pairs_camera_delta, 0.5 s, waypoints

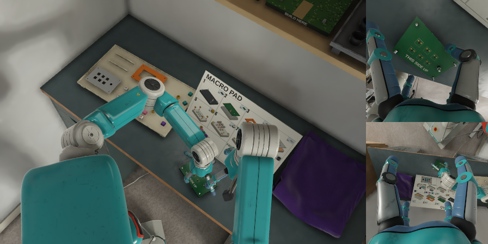R 133 139 811, -4 48 88, -26 -85 46, 126, tips 0 -73 123, 72 0 123, 0 72 123, -72 0 123. L 61 198 1255, -4 48 87, 84 -45 29, 90, tips 0 52 123, 96 0 109, 0 -52 123, -96 0 109. Base. Camera 1245, 4 -48 -88

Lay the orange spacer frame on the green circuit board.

L: position x=-32 y=-55 z=-38 rotation rx=+0.4 ry=-1.8 rz=-3.3 grip=-39 thumb thumb_x=+0 thumb_y=-18 thumb_z=-8 index index_x=+1 index_y=+0 index_z=+0 middle middle_x=+0 middle_y=+24 middle_z=-12 ring ring_x=-1 ring_y=+0 ring_z=+0 | base forward=+0 left=+0 turn_left=+0.0
